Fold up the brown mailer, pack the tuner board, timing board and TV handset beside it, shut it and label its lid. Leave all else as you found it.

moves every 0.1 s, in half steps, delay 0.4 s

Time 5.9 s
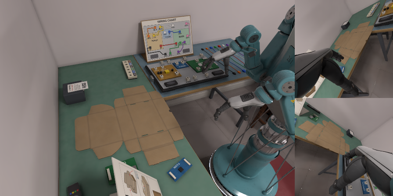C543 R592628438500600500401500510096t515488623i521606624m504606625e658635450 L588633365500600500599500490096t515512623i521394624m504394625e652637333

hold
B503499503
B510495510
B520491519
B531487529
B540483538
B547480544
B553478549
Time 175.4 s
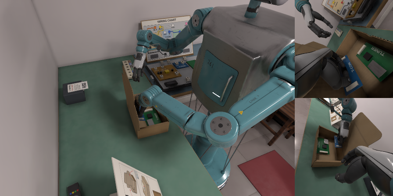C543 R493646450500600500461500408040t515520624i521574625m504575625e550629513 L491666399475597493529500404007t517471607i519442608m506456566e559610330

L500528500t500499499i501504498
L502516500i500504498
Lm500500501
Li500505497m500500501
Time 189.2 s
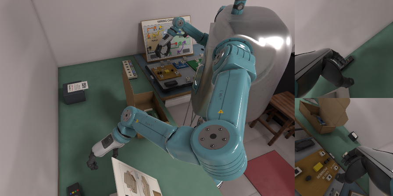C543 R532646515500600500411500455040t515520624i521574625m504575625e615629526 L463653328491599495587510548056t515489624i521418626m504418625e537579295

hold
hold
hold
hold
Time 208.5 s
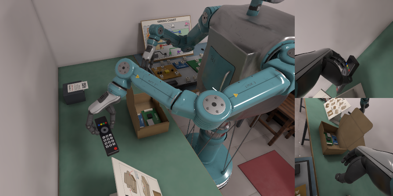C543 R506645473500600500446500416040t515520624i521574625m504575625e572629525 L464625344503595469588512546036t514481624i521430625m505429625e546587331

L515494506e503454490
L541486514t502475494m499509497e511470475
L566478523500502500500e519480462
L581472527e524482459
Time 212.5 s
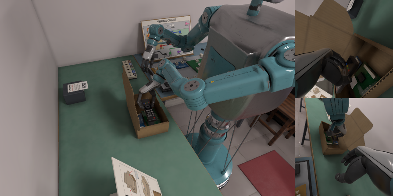C543 R506646473500600500446500416040t515520624i521574625m504575625e572629525 L503665410503592460595510529036t512481624i521430625m504429625e549610369

L500514500e508512501
Le504504501
hold
hold
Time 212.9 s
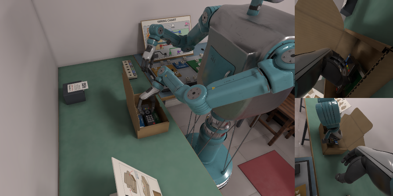C543 R506646473500600500446500416040t515520624i521574625m504575625e572629525 L503674410503592460595510529036t512481624i521430625m504429625e553616371

hold
Lt501487498i500507499m500505499
Lt501500500i500501500m500501500
Lt500501500i500499500m500499500
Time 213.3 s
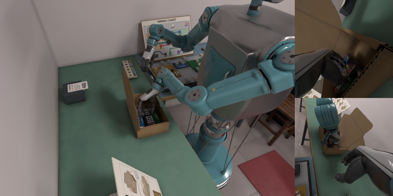C543 R506646473500600500446500416040t515520624i521574625m504575625e572629525 L503675410503592460595510529038t512482624i521430626m504429626e554617371

Lt500501500i500498500m500498500
Lt500501500i500498500m500498500
Lt500502500i500497500m500497500
Lt501508500i500491500m500492500
Lt502506500
Lt503503500
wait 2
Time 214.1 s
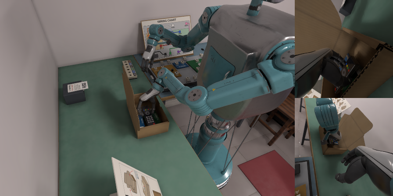C543 R506646473500600500446500416040t515520624i521574625m504575625e572629525 L503675410503592460595510529046t512485624i521425626m504424626e554617371

Lt501499500
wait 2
L500492500
L500478500
L500456500
L498434500
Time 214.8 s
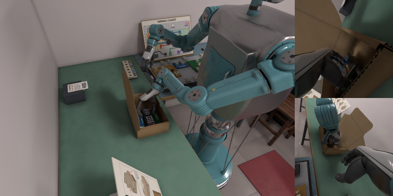C543 R506645473500600500446500416040t515520624i521574625m504575625e572629525 L503675410503592460595510529054t515488624i521419626m504419626e554617371

L498426498
L500434500e481472489
L500456500
L500480500
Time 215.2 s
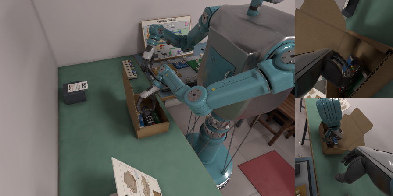C543 R506645473500600500446500416040t515520624i521574625m504575625e572629525 L502666410502592460595510529054t515488624i521419626m504419626e552614369

hold
hold
hold
hold
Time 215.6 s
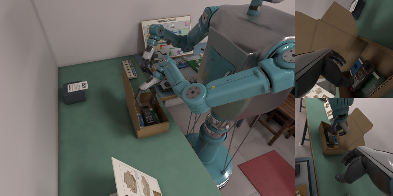C543 R506646473500600500446500416040t515520624i521574625m504575625e572629525 L503656410503592460595510529054t515488624i521419626m504419626e549610367

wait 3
R491494493500490502500t500498500i500501500m500501500 L499486490498516500500t500497500i500502500m500503500
R480486481501478506500 L501472478496534497500t500495500i500505500m500506500
R469480472503466508500 L501460464495550493500t500495500
R466474467503458510500 L502454458495560491500t500499500i500501500m500501500
R462470467501454510500 L500448456495564491500t500492499i500505499m500503499e496454393
R462470467501454510500 L500448456493564493500t500499500i500502500m500501500e502446395
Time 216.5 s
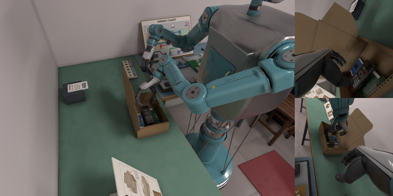C543 R504645472499600500451499413041t515519624i521575625m504575625e568628525 L503654409500591459597510521052t515487624i521420626m504420626e548609362

R462470467502454512500 L500450456493564493500t500496499i500504499m500503499
R462470467502452512500 L498452455493564491500t500501500i500499500m500499500
R464468467502452512500 L496452455495564491500m500499500
R466470469502454512500 L496456457495564491500
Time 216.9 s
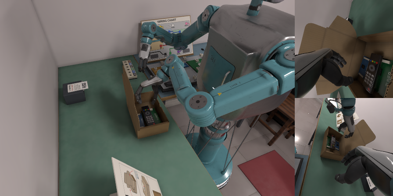C543 R497639465491600500480498402042t515518624i521575625m504576625e553624522 L502644400486590458597505478042t515481624i521425625m504424625e547600340

R468472469502454512500 L494458457493564491500
R468474469503452510500 L492462457493564491500
R468476467503452510500e448458469 L492464457495564491500
R470478468500454512500e453450477 L490468456495564491500
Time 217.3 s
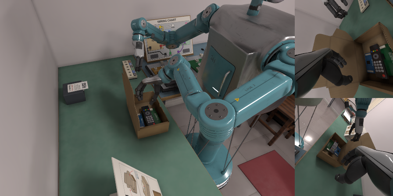C543 R489633458483598497515500401042t515518624i521575625m504576625e540618515 L501634391472589464576498435041t515481624i521425625m504425625e553590320

R472480470500454512500e456446480 L487472458493564491500
R474484470502454512500e457446474 L486478458493564491500
R474490468502454512500e462452467 L483486459495564491500
R474492466503454510500e467454463 L483492459495564491500
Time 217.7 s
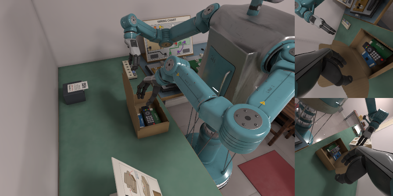C543 R481627451477597492548504412042t515518624i521575625m504576625e528609508 L500626382463589475538490408041t515481624i521425625m504425625e560580308

R478496467503454510500e469458460 L483500463493566491500
R480500469503456510500e475460462 L482508465493564493500
R485502474501466510500e480470467 L483510474495552495500
R491502481501476506500 L487512480497538496500
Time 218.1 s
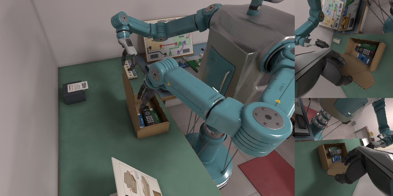C543 R476624444473595484574511434042t515518624i521575625m504576625e520599501 L496622374460591489492485402041t515481624i521425625m504425625e561577307

R495502491499488504500 L493508489498520498500
R498500498500496502500
hold
L500500500498500500500
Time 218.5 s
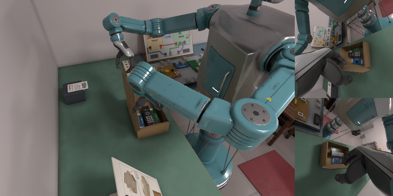C543 R472624438472593478589517458042t515518624i521575625m504576625e516592494 L493624367463593502452483414041t515481624i521425625m504425625e556578312

hold
hold
hold
hold
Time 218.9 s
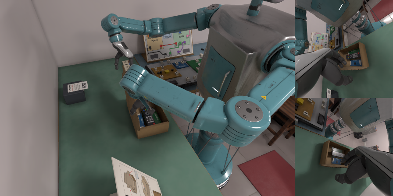C543 R471624437472593477590518461042t515518624i521575625m504576625e516592493 L493624367464593504447483417041t515481624i521425625m504425625e555578313

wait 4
R502516500 L504516501
R504534501 L506534503
R504542503 L506542503
R502540502 L502540500
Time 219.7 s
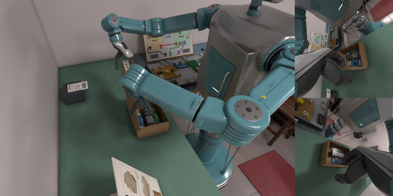C543 R471624437472593477590518461042t515518624i521575625m504576625e516592493 L493624367464593504447482417041t515481624i521425625m504425625e555578313

R500536500 L500536500
R500532500 L500532500
R500520500 L500520500
hold
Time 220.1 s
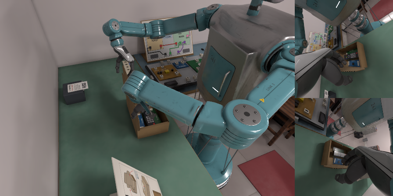C543 R472632437471593477590518461042t515518624i521575625m504576625e517596494 L493632367464593503447482417041t515481624i521425625m504425625e556582313

hold
hold
Rt500505500i500496500m500495500 Lt500496500i500504500m500505500
hold
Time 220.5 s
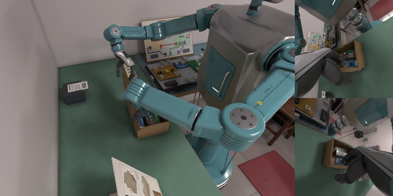C543 R472636437472593477590518461042t515518624i521575625m504576625e518598494 L493636367464593504447482417041t515481624i521425625m504425625e556585313

Ri500496500 Li500504500m500505500
Rt500504500i500496500m500495500 Lt500497500i500504500m500505500
Rt500504500i500496500m500496500 Li500504500m500505500
Ri500496500m500496500 Lt500497500i500504500m500505500
Rt500504500i500496500m500495500 Li500504500m500505500
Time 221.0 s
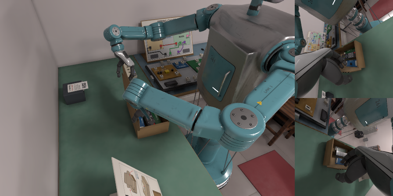C543 R472636437472593477590518461034t515522624i521572625m504571625e518598494 L493636367464593503447482417034t516478624i521428625m504429625e556585313

Rt500504500i501496500 Lt499497500i500504500m500505500
Ri501496500m500501500 Lt499497500i500504500m500505500
Rt500504500i500496500m500502500 Lt500497500i500504500m500505500
Rt500504500i500496500 Lt500497500i500504500m500501500
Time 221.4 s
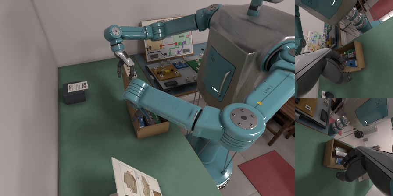C543 R472636437472593477590518461026t515526624i521567625m504567625e518598494 L493636367464593503447482417026t516475624i521433625m504435625e556585313

Rt500504500i500496500 Lt500497500i500505500
Rt500504500i500495500 Lt500501500i500505500m500499499
Rt500499500i500495500 Li500505500
Ri500495500 Li500505500
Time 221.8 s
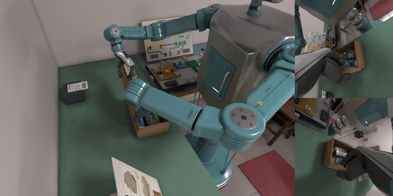C543 R472636437471593477590518461019t515530624i521562625m504567625e518598494 L493636367464593504447482417019t515472624i521438625m504439626e556585313

Ri500495500 Li500505500
Ri500495500 Li500505500
Ri500495500 Lt500496500i500502499m500501500
Rt500507498i499497498m500498499 Lt501486497i499507497m500504499
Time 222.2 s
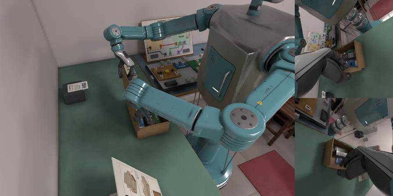C543 R472636437472593477590518461015t515532624i521557625m504567625e518598494 L493636367464593503447482417017t515473624i521443625m504438625e556585313

Rt500502500i500498500m500498500 Lt502477493i499512494m500507497
Rt500504500i500499500m500495500
Rt500498501i500501501 Lt502483494i499510495m501508497
Rm500495500 Lt502484494i499511495m501508497
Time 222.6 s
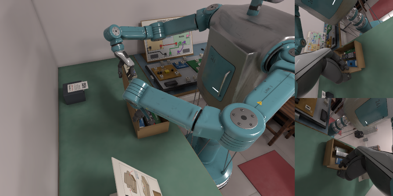C543 R472636437472593477590518461013t515531624i521551625m504567625e518598494 L493636367464593503447482417012t515470624i521449624m504438625e556585313

Rt501508498i499494498m500498499 Lt503482493i499513494m501510497
Rt502518494i499487495m500495498 Lt503481493
Rt503527489i498482491m500493496 L500500500i499514494
Rt502523491m500493497
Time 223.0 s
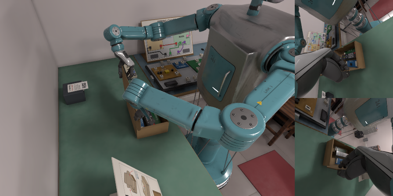C543 R472636437472593477590518461011t515532625i521552626m504563626e518598494 L494636367464593504447483417003t515464622i521451623m505440624e556585313

Rt502516495i498488495m500495498 Lt505479492i502515493
R502500500500502500500t502517494i497488495m501494498 L502500500500496500500
R504498501498506500500t503515495i498489495m501496498 L504500503502494500500
R508498499496512497500t504518494i500486494 L507500505504488501500
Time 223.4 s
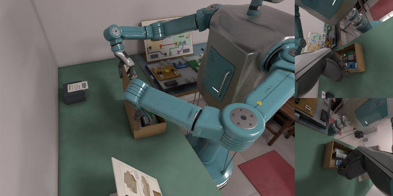C543 R472636437472593477590518461003t515537623i522548624m504561624e518598494 L493636367464593504447483417001t513464623i518452624m505443624e556585313

R512498500497516494500t506520492i501485493m500497499 L511500508506482497500
R514500500497522492500t505523490i497485492m500496498 L513500510507478495500
R516500498495526491500 L513500512509474495500
R519500494495528489500t506525490i498484492m500494498 L512500514511472495500e517500482
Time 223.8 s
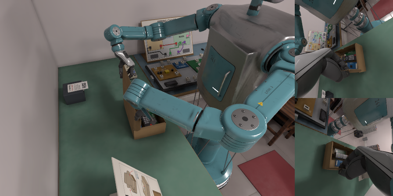C543 R473636437472593477589516457002t514536624i522547625m505559624e519599496 L494636367464593503450484415001t514464623i520453624m505443624e558585312

R521500491493530489500 L512498516511470493500t505478491m499506498
R522500489493532491500 L511498520511468495500
R522500487493532491500 L511500524510468497500
R522500485493532493500 L511500524510466499500i499514493m500502499
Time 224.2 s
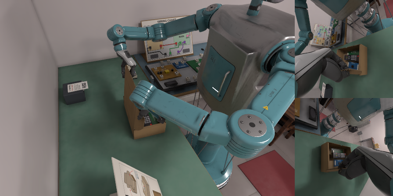C543 R476636438474594480581509442001t514537623i521546624m505559623e521602500 L497637369467594503466491406000t514464623i520453624m505444624e561586308

R522500483493534493500i497483491m500497499 L509500525510466499500
R522502485491536495500 L509502525510464501500t502479492m501502499
R522504483488536498500e529518536 L509504525509464505500
R522506483487536504500 L511506526509466507500
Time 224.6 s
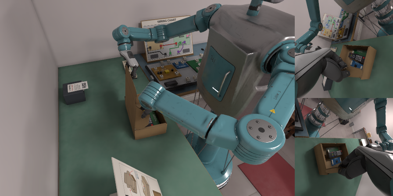C543 R480637436475595482565502424000t514537624i522547625m505557623e525606505 L500637373469595501490498401000t516464623i520452624m504448623e565586305

R522506483487534506500 L513506526507468511500
R522508485485530506500t506525489m500499500 L513508526506470513500
R522508489485526508500 L515508524508472515500
R523510493487522510500 L517512522508478515500
